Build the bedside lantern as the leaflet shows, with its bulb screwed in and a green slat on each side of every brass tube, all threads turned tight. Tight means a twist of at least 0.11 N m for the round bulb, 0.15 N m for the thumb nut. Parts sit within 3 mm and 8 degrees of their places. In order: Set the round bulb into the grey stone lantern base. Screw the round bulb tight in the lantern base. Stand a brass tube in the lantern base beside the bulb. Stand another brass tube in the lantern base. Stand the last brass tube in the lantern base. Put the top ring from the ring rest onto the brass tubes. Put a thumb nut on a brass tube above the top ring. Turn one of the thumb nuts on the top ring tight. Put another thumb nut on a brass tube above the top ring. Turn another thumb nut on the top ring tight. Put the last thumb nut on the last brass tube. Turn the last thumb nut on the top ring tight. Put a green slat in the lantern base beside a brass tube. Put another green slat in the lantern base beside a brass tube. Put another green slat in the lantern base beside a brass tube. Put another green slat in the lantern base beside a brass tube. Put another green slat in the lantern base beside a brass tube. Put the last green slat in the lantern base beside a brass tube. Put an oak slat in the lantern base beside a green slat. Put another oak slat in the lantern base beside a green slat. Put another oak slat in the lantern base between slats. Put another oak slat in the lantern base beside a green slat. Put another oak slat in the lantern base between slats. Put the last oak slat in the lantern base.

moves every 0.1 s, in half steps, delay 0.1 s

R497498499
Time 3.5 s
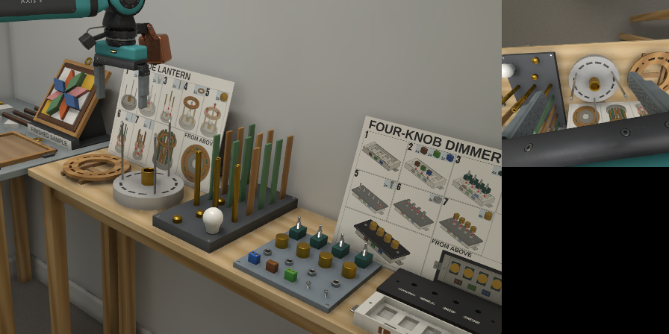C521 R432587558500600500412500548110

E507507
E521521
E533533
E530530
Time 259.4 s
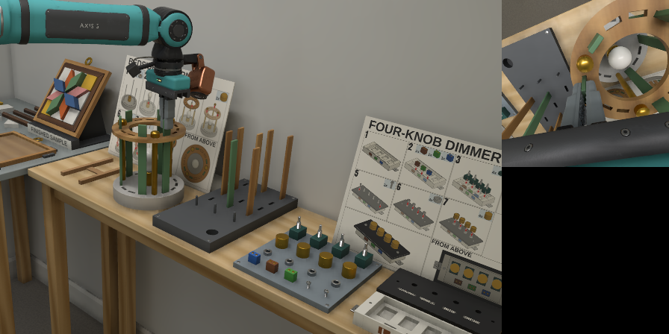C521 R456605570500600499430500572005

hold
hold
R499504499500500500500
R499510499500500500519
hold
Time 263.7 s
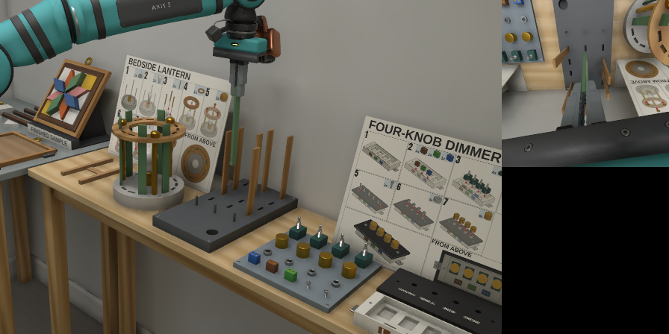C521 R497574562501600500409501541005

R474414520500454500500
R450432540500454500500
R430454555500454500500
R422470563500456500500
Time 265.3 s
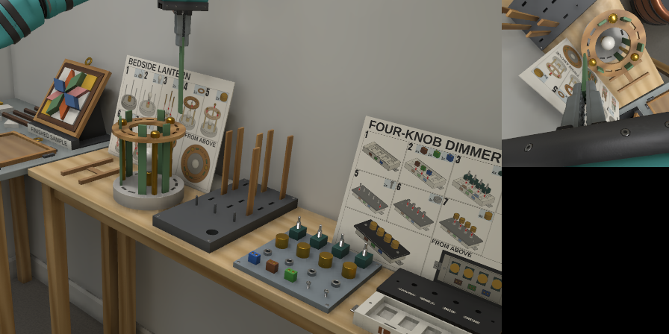C521 R461558592500600500410500456005

hold
R494508495
R490518493
R487526491
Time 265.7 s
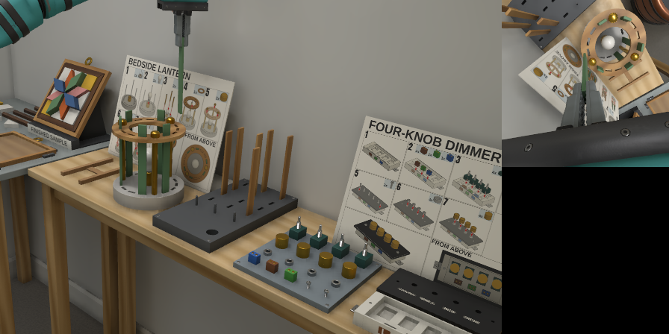C521 R461559591500600501410500456005

R487528491
R490526493
R493522496
R496520498
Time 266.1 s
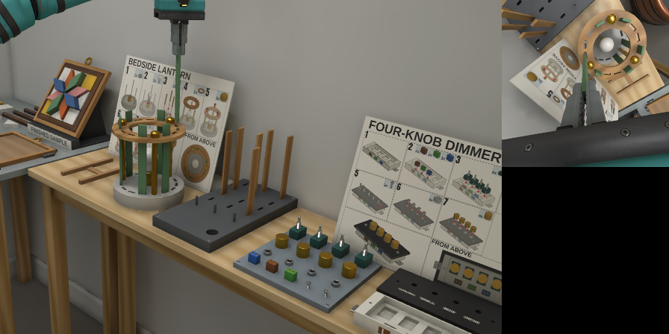C521 R459564590500600501410500456005

R497518501
R496512498
R496504498
hold
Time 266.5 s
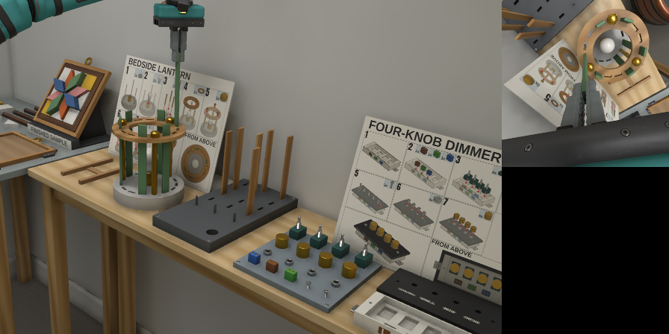C521 R459568590500600501410500456005

hold
R497522501
R499546502
R499562502
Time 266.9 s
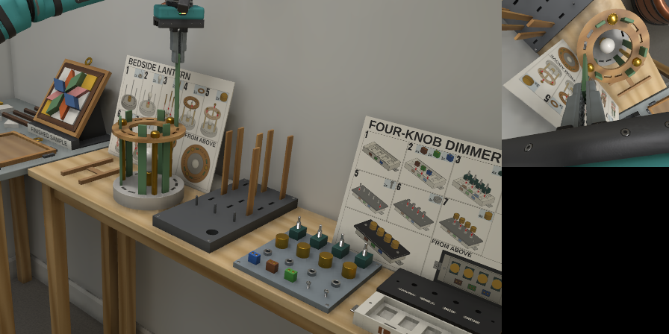C521 R459570590500600501410500456005

R497560501
R496556498500500500500
R496554498
R498554499
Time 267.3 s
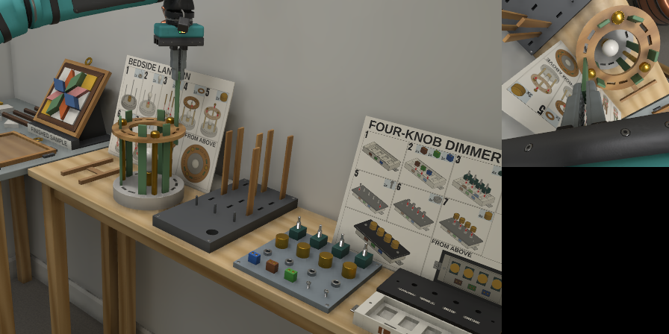C521 R459581591500600500410500456005

R497554501
R497554501
R496554498
R496548498
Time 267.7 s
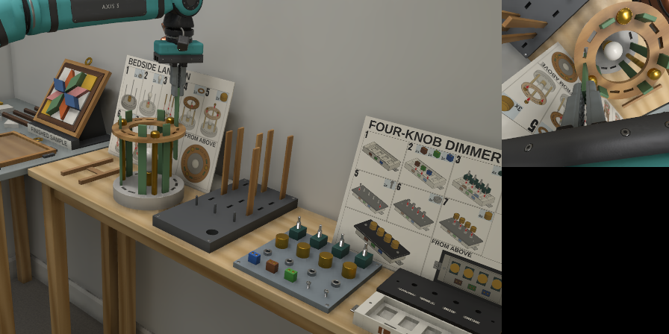C521 R459593591499600500410499456005

R496542498
R498536499
R498536499
R498536499
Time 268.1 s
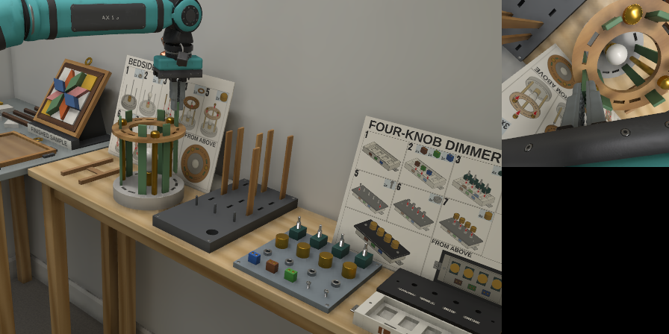C521 R459599591499600500410500456005

R498534499
R497522501
hold
hold
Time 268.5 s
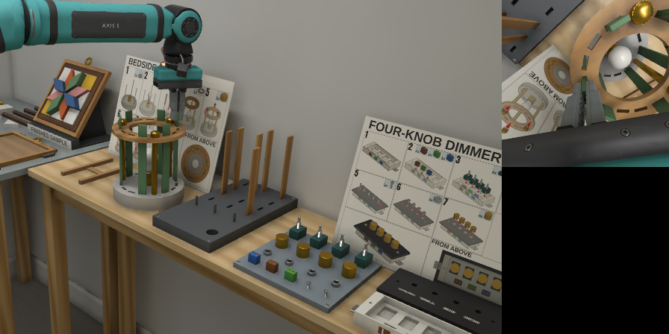C521 R459605591499600500410500456005

hold
R498504499
R498510499500500500519
hold
hold
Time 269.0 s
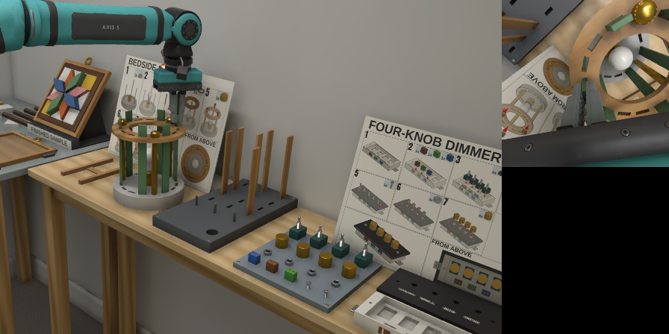C521 R459607591499600500410499455015

hold
R496492498
R496472498
R500450500501502498500
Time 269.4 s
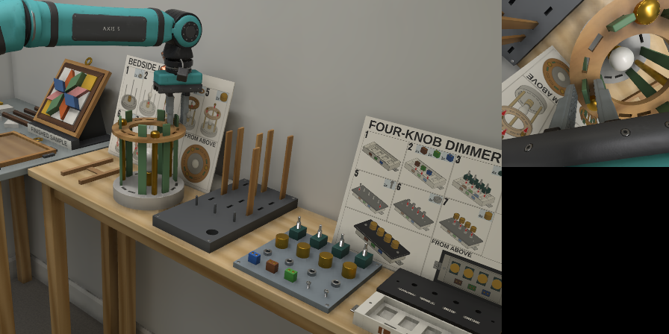C521 R459607591499600500410499456024

R518442500507512495500
R538450499511524492500
R558468498516534490500
R568480497518538488508
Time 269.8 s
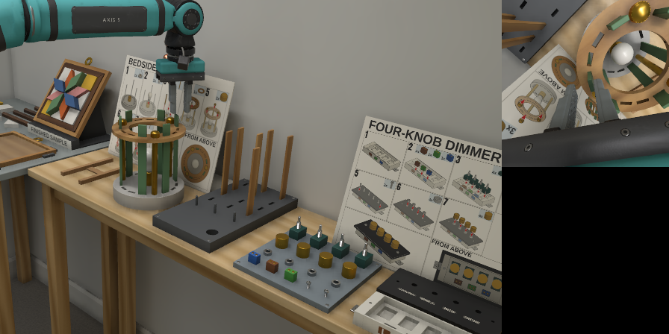C521 R464598591503600504407504464024

R573488497521538488500
R573492498521538489500
R573494499522538490500
R573494497523538492500
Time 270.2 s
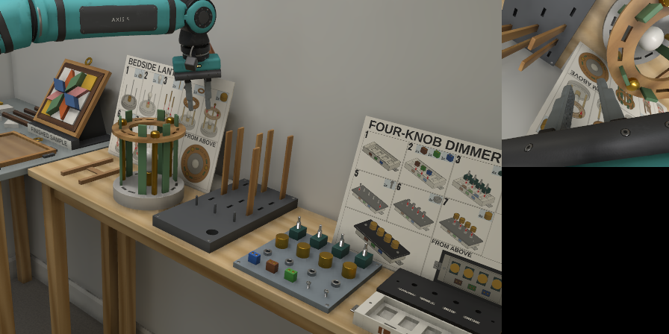C521 R477596590511598515402513488032

R572496498524538493500
R572496496526538493500
R572498498525538495500
R573500496525538494500
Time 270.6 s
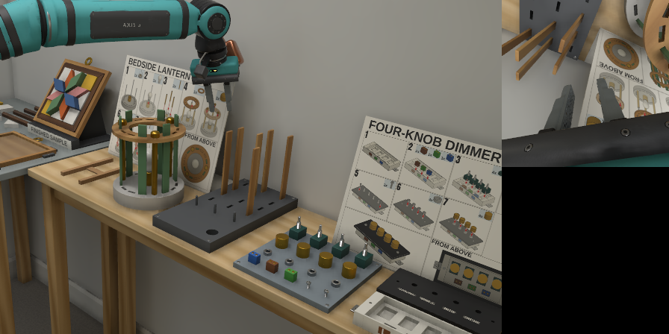C521 R490596590519595525402516513032

R573502498526536496500
R572504497529536497500
R572504496530534498500
R571506497530534499500
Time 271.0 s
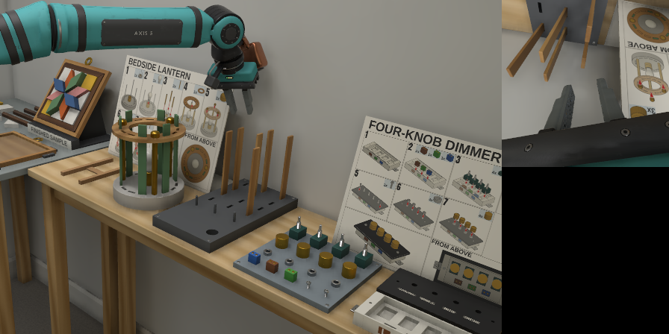C521 R504597590527590535408513537032

R569512498529534499500
R564520500530532502500
R550536498525526501500
R531550496520520499500
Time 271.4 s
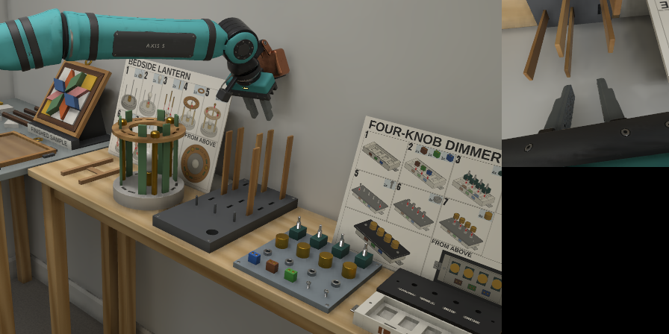C521 R516600590535583544418504557032

R511552499511512499500
R501544498
R498526499
hold
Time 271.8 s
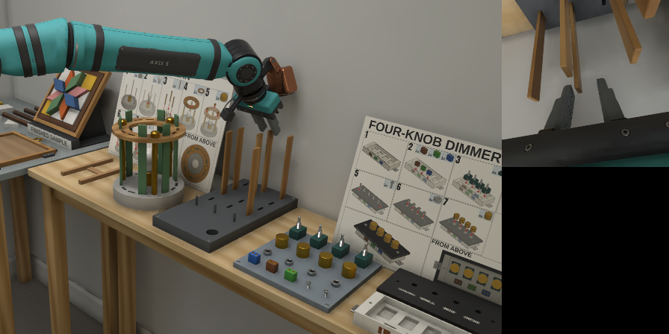C521 R519609589538580547422500562032

hold
hold
R498496499500500500468
hold
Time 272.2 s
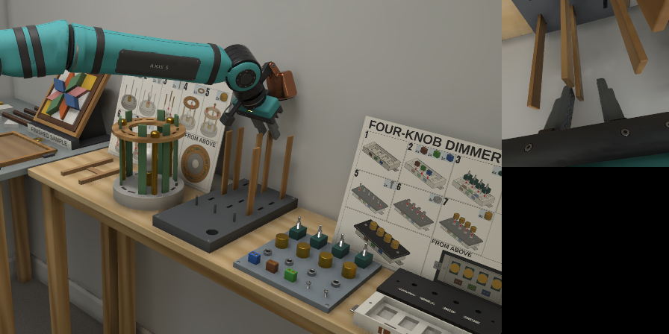C521 R519610589538580547422500562031

hold
R496496499
R496490499
R496462499
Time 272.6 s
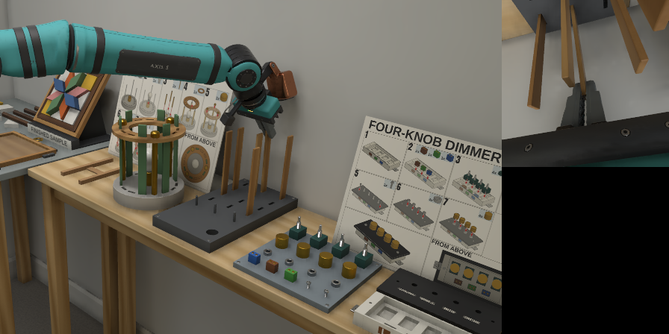C521 R519610589538580547422500562005

R498428499
R498392499
R498372499
R498362499500504500500
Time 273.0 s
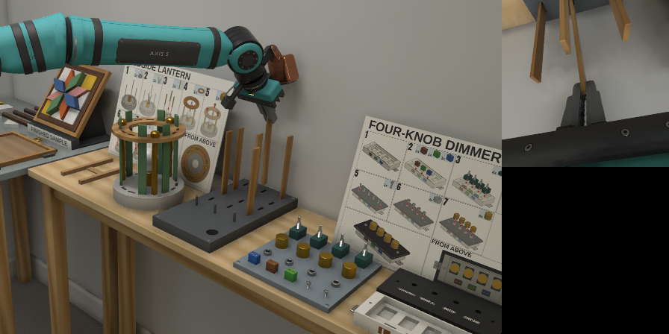C521 R519594589538580547422500562005

R498358499500508500500
R498358499500512500500
R491362499500512500500
R462384503500512500500
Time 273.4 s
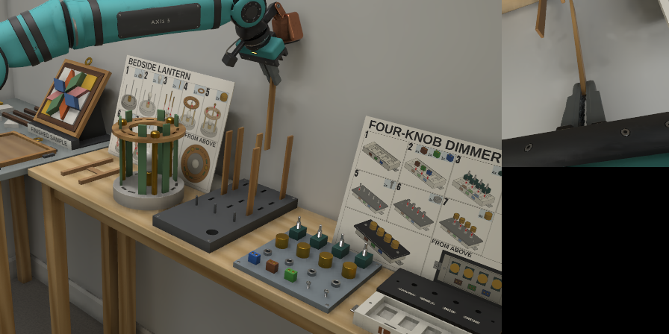C521 R519570589540580545426500567005

R426408506500512500500
R391438511500512500500
R372460510498512499500
R363478512500510500500
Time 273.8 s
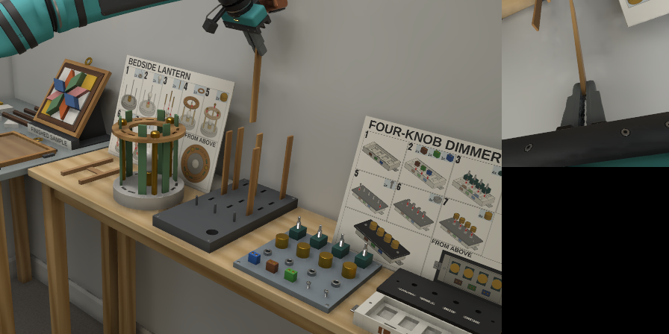C521 R503557591543580541431500572005

R361486511500510500500
R360488510500512500500
R359490510500512500500
R360490513500512500500
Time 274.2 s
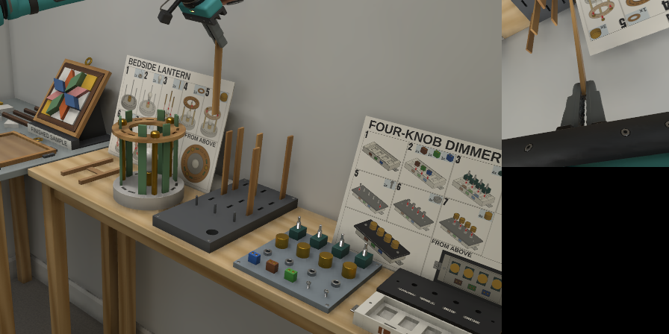C521 R479556593547580538436500577005

R360494511500510500500
R361496512500510500500
R362496513500510500500
R370496512500510500500
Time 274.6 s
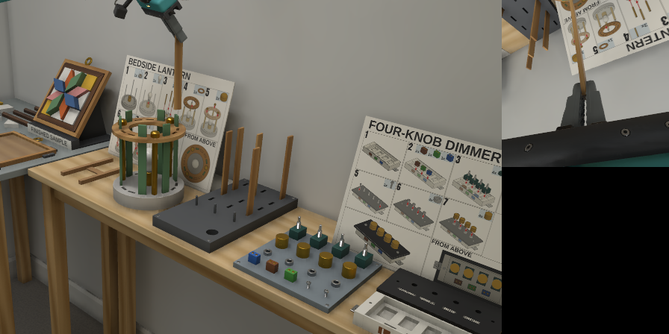C521 R455555595550579535442501581005

R382500510502510501500
R412506506502508501500
R444510504
R472510501499502502500
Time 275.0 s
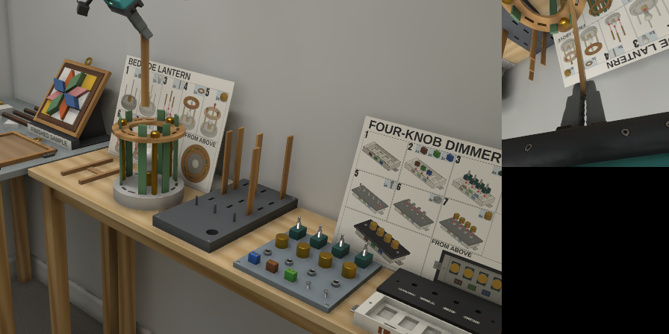C521 R438556597552579533446500584005

hold
hold
hold
R499496497
hold
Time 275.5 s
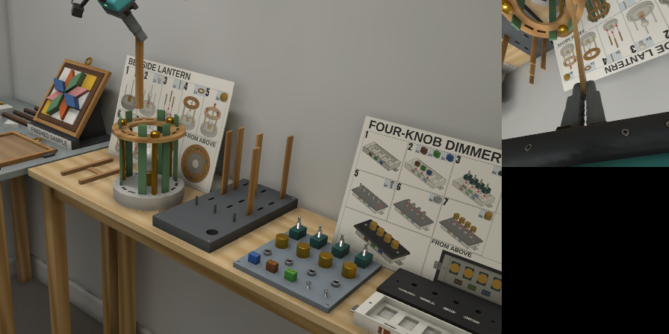C521 R437557597551580532446500584005

R499496497
hold
R499498496
hold
R499498497
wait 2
R497508503
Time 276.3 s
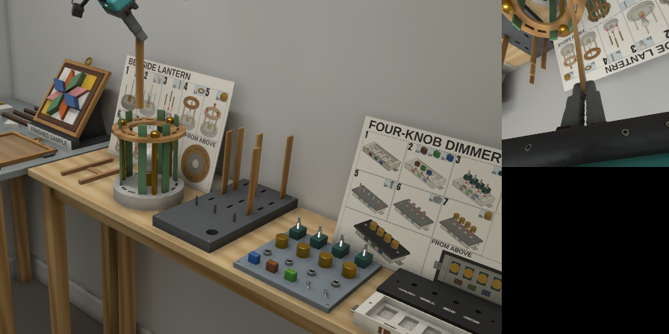C521 R437557597551580532446500584005

R494518504
R493526508
R493528508
R494526506
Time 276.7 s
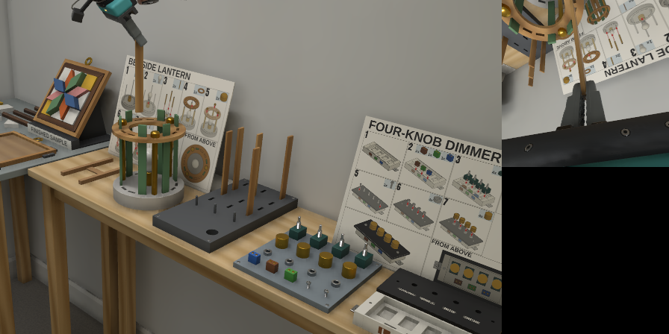C521 R437561598551580532446500584005

R497524503
R498520499
R499518497
R499512497
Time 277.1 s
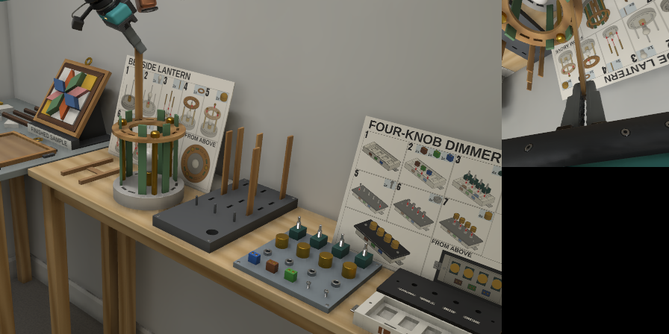C521 R436565599551580533446500584005

hold
hold
hold
R496524499
R494548498501500498500
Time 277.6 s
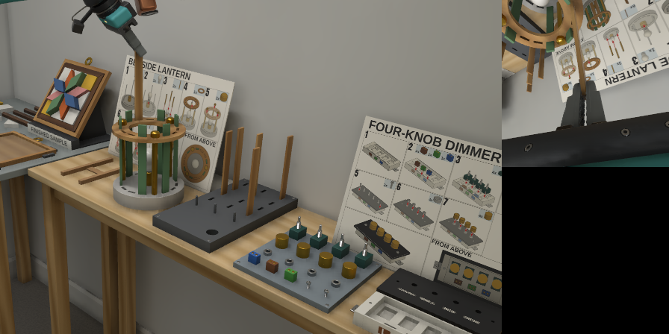C521 R436566599551580532446500584005

R495562496
R497560497
R499558497
R498556499
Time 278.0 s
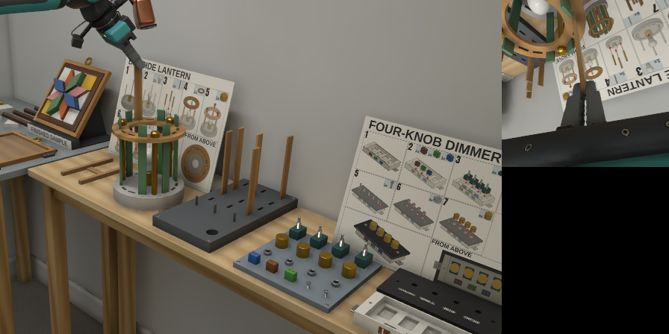C521 R436577599552579533446500584005

R498554499
R498554499
R499556497
R499554497
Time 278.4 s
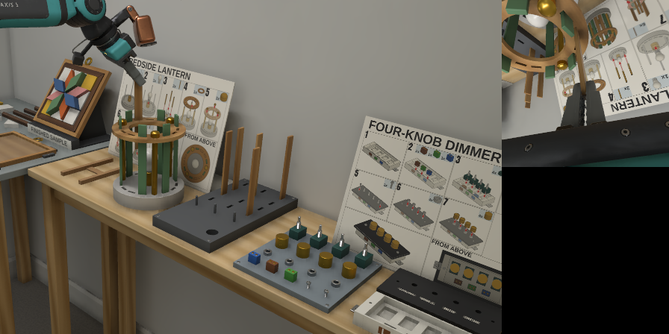C521 R436587599552579533446500584005

R497550497
R497542497
R498538499
R498536499
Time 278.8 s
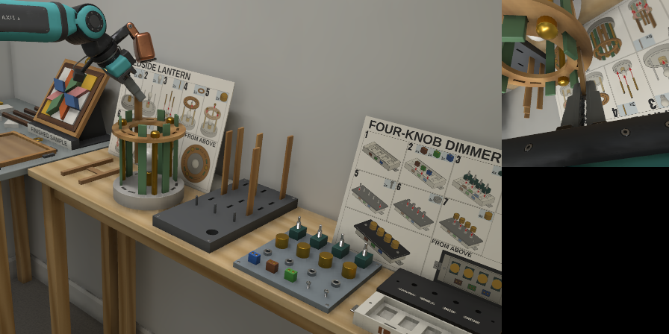C521 R436596599552579533446500584005

R498536499
R499532497
R499522497
R499510497
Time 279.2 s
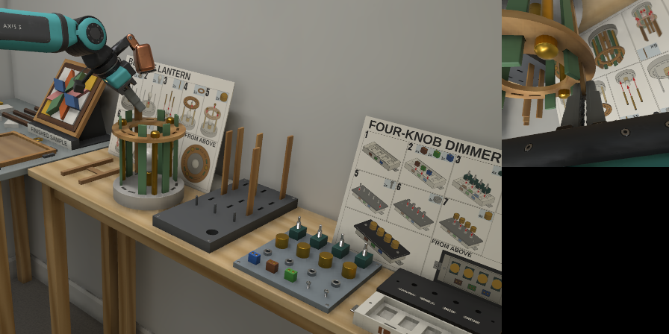C521 R436603599552579533446500584005

hold
hold
hold
R498504499
R498510499500500500519
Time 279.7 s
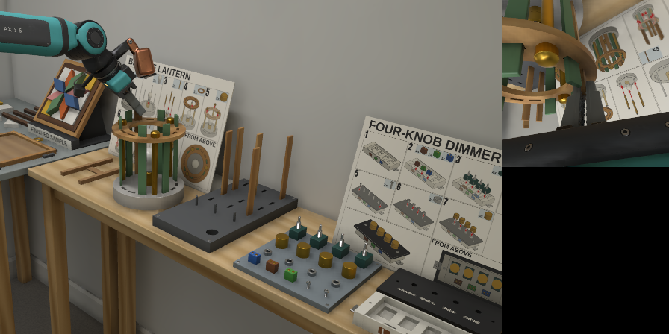C521 R436604599552579533446500584005

hold
hold
hold
R499494497
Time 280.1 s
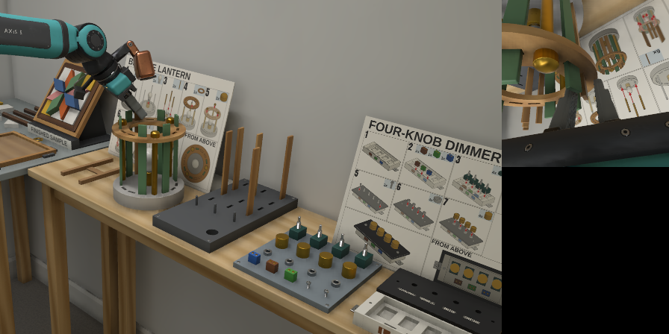C521 R436605599552579533446500584024

R499470497
R505444497
R534428492500496500500
R570428485499492502508
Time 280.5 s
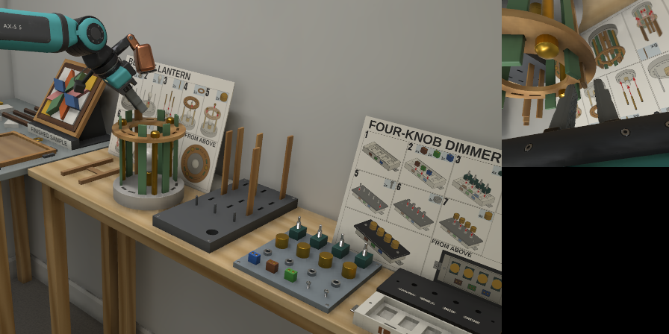C521 R437598598551579533446500584024

R604444478499488502500
R624460473500488500500
R632474473500488500500
R634484472500488500500
